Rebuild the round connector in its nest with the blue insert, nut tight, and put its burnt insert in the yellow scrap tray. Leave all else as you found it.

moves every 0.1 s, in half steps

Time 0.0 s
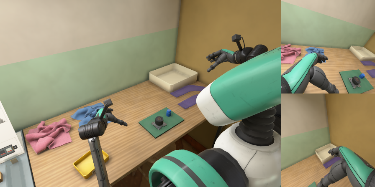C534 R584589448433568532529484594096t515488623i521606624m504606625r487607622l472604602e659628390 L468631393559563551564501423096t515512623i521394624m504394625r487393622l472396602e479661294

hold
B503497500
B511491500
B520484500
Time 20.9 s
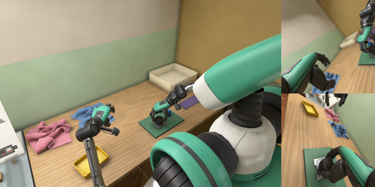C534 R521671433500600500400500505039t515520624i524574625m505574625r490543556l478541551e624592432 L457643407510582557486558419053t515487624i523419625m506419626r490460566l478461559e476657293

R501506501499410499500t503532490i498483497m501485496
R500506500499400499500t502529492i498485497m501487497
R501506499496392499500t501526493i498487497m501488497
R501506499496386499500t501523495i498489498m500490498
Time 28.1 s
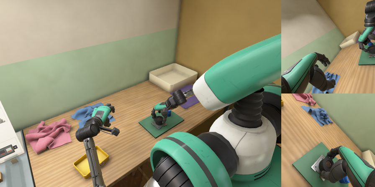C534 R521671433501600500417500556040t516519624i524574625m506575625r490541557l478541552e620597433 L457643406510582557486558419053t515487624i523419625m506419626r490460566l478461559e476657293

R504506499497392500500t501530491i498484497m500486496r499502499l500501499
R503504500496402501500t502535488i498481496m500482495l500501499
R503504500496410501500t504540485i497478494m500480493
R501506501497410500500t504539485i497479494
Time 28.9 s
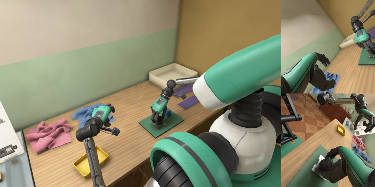C534 R521671434500600501431500427039t515520624i524574625m506575625r490543556l478542551e616603433 L457643407510582557486557419053t515487624i523419625m506419626r490460566l478461559e476657293

R500504500499386499500t502523494i498488498m500489497
R499504499499386499500t502521495i498489498
R499504499499386499500t501520496m500490498
R500504500499386499500t501522495i498488498m500490498
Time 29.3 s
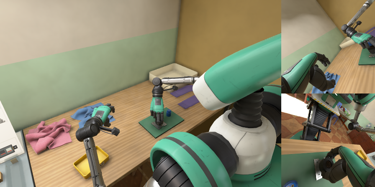C534 R521671433499600500503500400040t516519624i524574625m505574625r490543556l478542551e595607431 L457643407510582557486557419053t515487624i523419625m506419626r490460566l478461559e476657293

R501504499500386497500t501530491i498485496m500487496
R500504500500386497500t502533490i498483496m501485496
R500504500500388497500t502536488i498482496m501484495
R499502499500420497500t503537488
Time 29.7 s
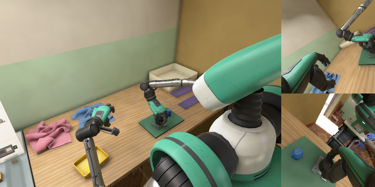C534 R521672433499600500572500430039t516520624i523573625m506574625r490543556l478542551e579607426 L457643406510582557486557419053t515487624i523419625m506419626r490460566l478461559e476657293

Rt502536488m500484495
Rt502534489i498483496m500485496
Rt501531490i498485496m500486496
Rt501528492i498486497m500487497
Rt500517496i499491498m500492498
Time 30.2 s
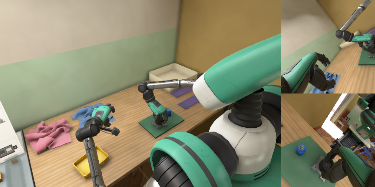C534 R521672433500600500577500436040t516519624i524574625m506574625r490543556l478542551e576607424 L457643407510582557486557419053t515487624i523419625m506419626r490460566l478461559e476657293

R501502499t500503500i500498500m500498500
Rt500499500i500501500m500501500
R500500500t500499500i500502500m500502500
R500500500500516500500t500499500i500502500m500502500
R500500500500554500500t500499500i500503500m500503500
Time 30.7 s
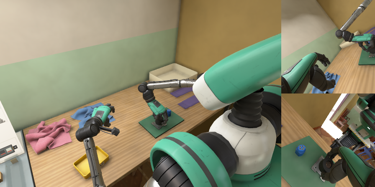C534 R521672433500600500575500434045t516516624i524576625m506576625r490543556l478542551e577607425 L457643407510582557486557419053t515487624i523419625m506419626r490460566l478461559e476657293

R501500499500590500500t500493500i500507500m500507500r500499502l500499502
R501502499501608501500t499494500r501497504l500499503
R501502499501610501500t499496500i500504500m500503500r500498506l501497504
R501502499500610500500r500499504l501499505
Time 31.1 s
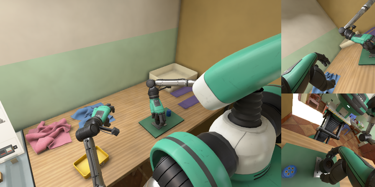C534 R521672433501600501517501401057t515511625i524582625m506583625r490540560l478540554e589611429 L457643407510582557486557419053t515487624i523419625m506419626r490460566l478461559e476657293

R501500499499610501500
R501500499500610503500r500500502l500500503
R501500499500610503500t500501500r500500502
R501500499500610503500r500500502l500500502
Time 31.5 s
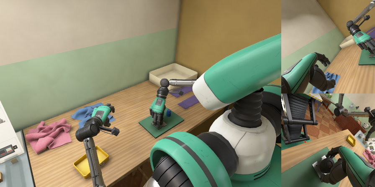C534 R521672433501600501444501417057t515511625i524582625m506582625r490540563l478539558e610614431 L457643407510582557486557419053t515487624i523419625m506419626r490460566l478461559e476657293

R499498499501612501500r500500502
R500498497501612501500r500500502l501500501
R500498497501610501500
R500498497500608503500
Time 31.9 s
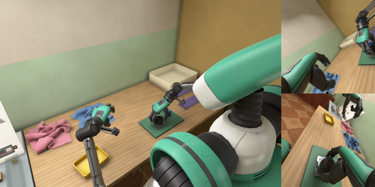C534 R522672434502600500402502479056t515511625i524582625m506582625r490540566l479539560e626612430 L457643407510582557486557419053t515487624i523419625m506419626r490460566l478461559e476657293

R500498497500606503500
R499496499503606503500
R497496500504608501500
R496496499504610501500
